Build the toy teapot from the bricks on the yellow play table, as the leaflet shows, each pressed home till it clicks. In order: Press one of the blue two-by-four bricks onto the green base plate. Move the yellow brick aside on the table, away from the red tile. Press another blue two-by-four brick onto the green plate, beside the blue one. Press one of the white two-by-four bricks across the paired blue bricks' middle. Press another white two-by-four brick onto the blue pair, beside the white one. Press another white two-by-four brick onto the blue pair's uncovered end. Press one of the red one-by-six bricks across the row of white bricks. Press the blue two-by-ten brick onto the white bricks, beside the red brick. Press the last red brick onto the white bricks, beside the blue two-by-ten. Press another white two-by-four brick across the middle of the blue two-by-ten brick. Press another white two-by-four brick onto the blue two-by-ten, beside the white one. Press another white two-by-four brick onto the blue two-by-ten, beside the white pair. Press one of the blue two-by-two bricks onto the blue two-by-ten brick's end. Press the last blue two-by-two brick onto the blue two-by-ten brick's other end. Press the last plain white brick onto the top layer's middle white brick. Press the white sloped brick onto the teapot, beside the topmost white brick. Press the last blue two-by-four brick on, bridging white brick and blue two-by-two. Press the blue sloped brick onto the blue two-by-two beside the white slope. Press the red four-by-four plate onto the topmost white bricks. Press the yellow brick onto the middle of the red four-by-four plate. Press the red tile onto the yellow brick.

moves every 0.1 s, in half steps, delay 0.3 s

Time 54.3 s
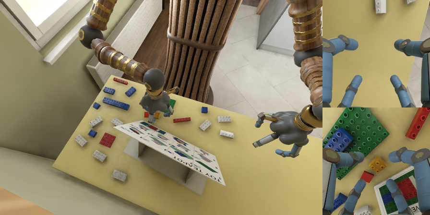C563 R492688335500600501467501406075t500453679i548500679m500547679r452500679e416625405 L614664293501600500458500591106t500563679i563500679m500437679r437500679e664629377

Rt500503500i497500500m500497500r502500500
R499500502499498498500t500508500i492500500m500492500r508500500
R499500504499496498500t500512500i488500500m500488500r511500500
R499500502500496500500t500512500i488500500m500488500r511500500
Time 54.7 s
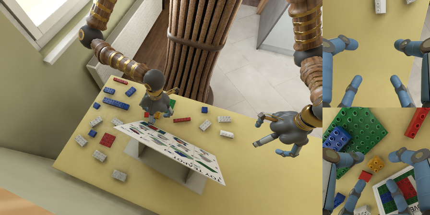C563 R492688335500600500467500405075t500453679i548500679m500547679r452500679e416625405 L614664293501600500458500591106t500563679i563500679m500437679r437500679e664629377

R499502502t500505500i490500500m500495500r511500500
R499514502t500505500i495500500m500494500r505500500
R499526502i496500500r505500500
R499528502t500504498i496500498m500495498r503500498
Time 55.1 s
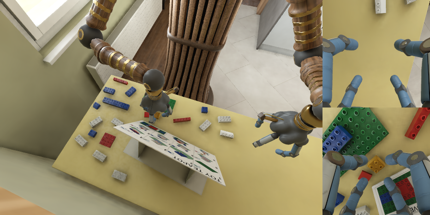C563 R492688335500600500470500405053t500464679i538500679m500537679r461500679e415625405 L614664293501600500458500591106t500563679i563500679m500437679r437500679e664629377

R499520502t500508497i488500495m500488495r511500496
R501510502t500501499i498500499m500498499r501500499
Rt500504499i495500498m500494498r505500498
Rt500496502i506500503m500506503r496500503
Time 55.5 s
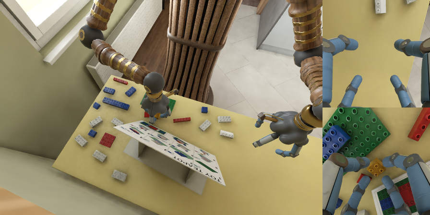C563 R491693335500600500470500405043t500469679i531500679m500531679r468500678e416626406 L614664293501600500458500591106t500563679i563500679m500437679r437500679e664629377

hold
Rt500499501i502500502m500502502r497500502
R499500502t500506501i494500501m500494501r505500501
R499502502t500511500i489500500m500488500r511500500
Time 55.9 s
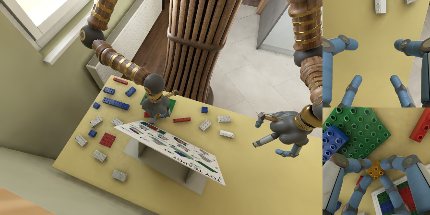C563 R492694335500600500470500405034t500472677i526500676m500526677r472500676e416626406 L614664293501600500458500591106t500563679i563500679m500437679r437500679e664629377

Rt500511500i489500500m500489500r512500500
R499498502t500504498i494500497m500494497r507500497
R499488502t500513491i479500487m500478486r520500487
R501478502t500522485i468500477m500466476r531500477
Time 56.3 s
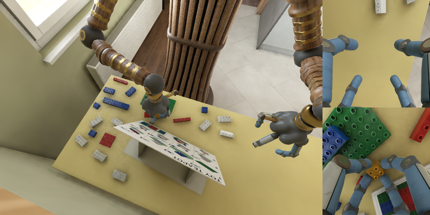C563 R491694335500600500470500405030t500475679i525500679m500525679r473500679e416626407 L614664293501600500458500591106t500563679i563500679m500437679r437500679e664629377

R512472507498502501500t500518489i473501483m500472482r526501483
R528472517500506500500t500519489i472501482m500472482r527501483e509504489
R554480531500514500500m500471482
R578492543500522500500t500521488i470501481m500469480r529501482
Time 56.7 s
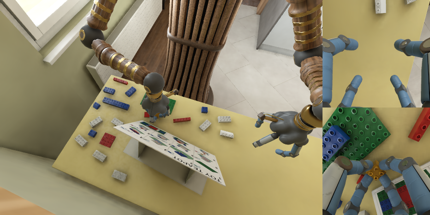C563 R492692335500600500470500405025t500477678i522499678m500522678r477499678e416626406 L614664293501600500458500591106t500563679i563500679m500437679r437500679e664629377

R590500548500524500500t500523485i466501477m501466476r533501478
R592502547500524500500t500526483i463500473m501462473r536501475
R590506548500524500500t500527482i461500471m501460471r538501473e556526486
R588510548500524500500e547514475
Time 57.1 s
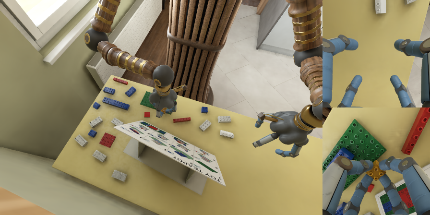C563 R503688341500600500460500408025t500478678i522500678m500522678r477499678e422631405 L614664293501600500458500591106t500563679i563500679m500437679r437500679e664629377

R576516543500520500500e549520489
R562522535500516500500e547524506
R535524521e527516509
R511522509498502499500
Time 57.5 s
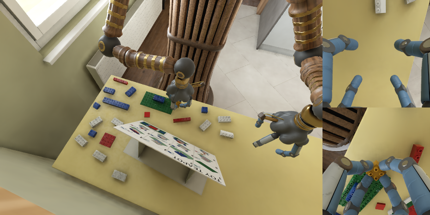C563 R524689351500600500443500418024t500478677i522499678m500522678r478500678e435637403 L614664293501600500458500591106t500563679i563500679m500437679r437500679e664629377

R501512502t500525484i464501474m500463473r535500476
Rt500519488i471501481m500470480r528500482
Rt500518489i472501482m500471481r526500483
Ri472500482m501471481
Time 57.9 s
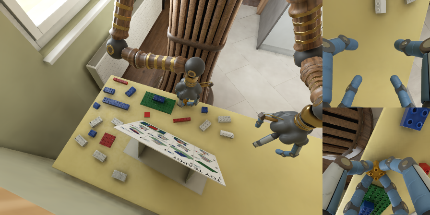C563 R532694356499600500437499422024t500478677i522499678m500522678r478500678e442641404 L614664293500600500458500591106t500563679i563500679m500437679r437500679e664629377

Rt500514492i478500487m501477487r521500488
Rt500505498i492500497m500492497r507500497
R499498502t500499500i501500500m500501500r500500501
Rm500501500r499500500
Rt500499499i501500499m500502499r499500499
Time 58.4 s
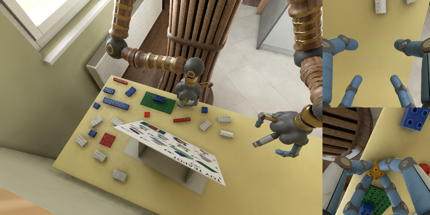C563 R532695356500600499437499422025t500477678i522499678m500522678r477499678e442641405 L614664293501600500458500591106t500563679i563500679m500437679r437500679e664629377

Rt500498499i502500499m500502499r498500499
Rt500494500i507500500m500507500r494500500
Rt500487500i514501500m500513500r487501500
Rt500483501i518501501m500517501r483501501
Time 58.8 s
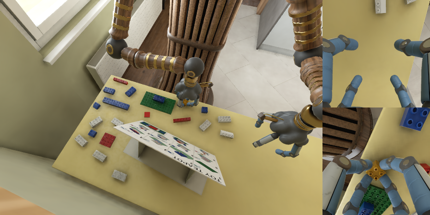C563 R532695356500600499437499422030t500475678i524499678m500525678r475499678e442641405 L614664293501600500458500591106t500563679i563500679m500437679r437500679e664629377

Rt500481501i519500501m500519501r481501501
Rt500485501i516500501m500516501r484500501
hold
hold
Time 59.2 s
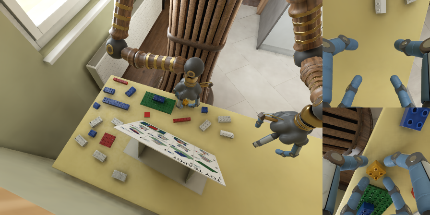C563 R532695356500600499437499422058t500460678i538500678m500538679r462500678e442641405 L614664293501600500458500591106t500563679i563500679m500437679r437500679e664629377

hold
hold
hold
hold
hold
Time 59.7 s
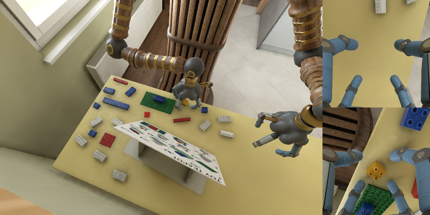C563 R532695356500600499437499422083t500448679i551500679m500551679r449500679e442641405 L614664293501600500458500591106t500563679i563500679m500437679r437500679e664629377

R499494502
R499478502
R494462500e489484474
R466462489500504500500e449454450
R434470479502508499500e424442457
R411482471502510499500e422456495
R400492468500512500500e430470526
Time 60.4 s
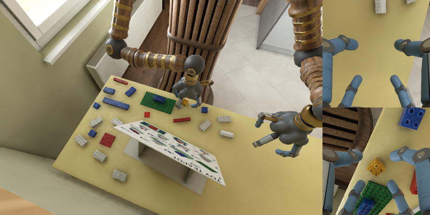C563 R532690355500600499437499422083t500448679i551500679m500551679r449500679e441639402 L614664293501600500458500591106t500563679i563500679m500437679r437500679e664629377

R398498468500514500500e437474534
R398498468502514499500e441474535
R397498466500512500500e447474533
R399500466501512502500e453474532
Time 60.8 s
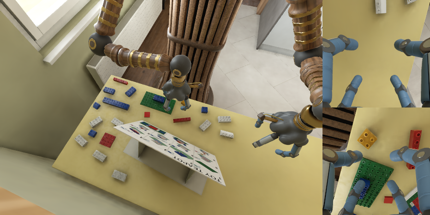C563 R514686349500600499431499427083t500448679i551500679m500551679r449500679e424630400 L614664293501600500458500591106t500563679i563500679m500437679r437500679e664629377

R404502469501512502500e460476530
R413502472500510500500e466480526
R441506483500506500500e478488519
R469510492e490494509
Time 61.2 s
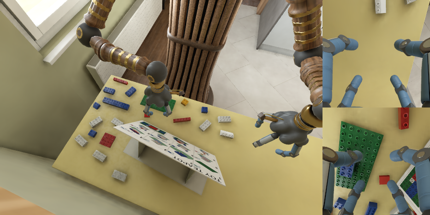C563 R492686342500600500425500434083t500448679i551500679m500551679r449500679e412624408 L614664293500600500458500591106t500563679i563500679m500437679r437500679e664629377

R487506497
hold
hold
hold
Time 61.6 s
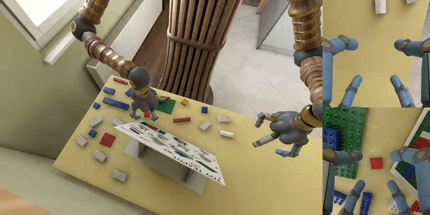C563 R478688337500600500421500438083t500448679i551500679m500551679r449500679e407621413 L614664293501600500458500591106t500563679i563500679m500437679r437500679e664629377

R507500502t500506500i494500500m500493500r506500500
R515502500t500511500i488500500m500488500r512500500
R516502500t500512500i487500500m500487500r513500500
R516500500t500512500i487500500m500486500r513500500
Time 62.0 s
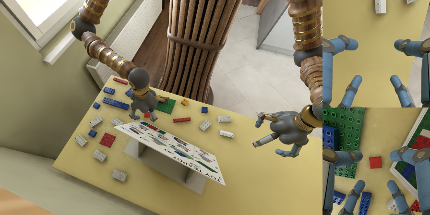C563 R478688337500600500421500438083t500449679i551500679m500551679r449500679e407621413 L614664293501600500458500591106t500563679i563500679m500437679r437500679e664629377

R517500501t500512500i487500499m500486499r513500499
R517502501t500512500i487500499m500486499r513500499
R517502501t500512500i487500500m500486500r513500500
R515502500t500512500i488500500m500487500r512500500
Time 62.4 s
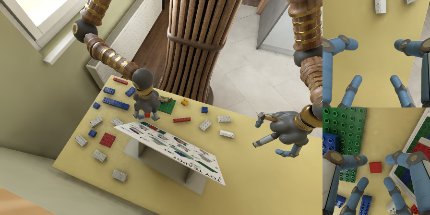C563 R482688336500600500421500438054t500463679i537500679m500537680r463500679e409622411 L614664293501600500458500591106t500563679i563500679m500437679r437500679e664629377

R515502500t500511500i489500500m500494500r511500500
R517502501t500506499i494500499m500494499r506500499
R517502501i496500498m500495498r504500498
R515504500t500507496i489500494m500486494r511500494
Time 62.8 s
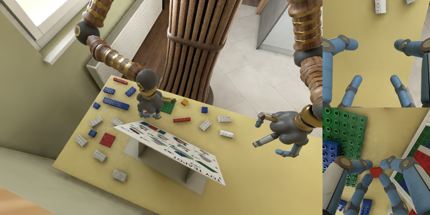C563 R485689336500600500421500438024t500478679i523500679m500521680r477500679e411623409 L614664293501600500458500591106t500563679i563500679m500437679r437500679e664629377

R508520500t500502499i497500499m500497498r503500499e505504496
R502534501t500506497i491500496m500492495r509500496e504504501
R499530502t500508496i488500493m500489493r512500493e504504505
R499516502t500509495i486500492m500487492r514500492e501502504
